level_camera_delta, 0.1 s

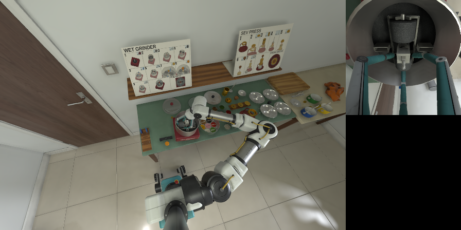R 73 868 406, -32 95 -4, -36 -16 -92, 59, tips 0 -37 199, 31 18 199, -31 18 199. Base. Camera 1014, 0 87 49, 100 0 0

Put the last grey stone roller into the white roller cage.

R501496499500500500501t500500500i500500500m500500500 B500500500
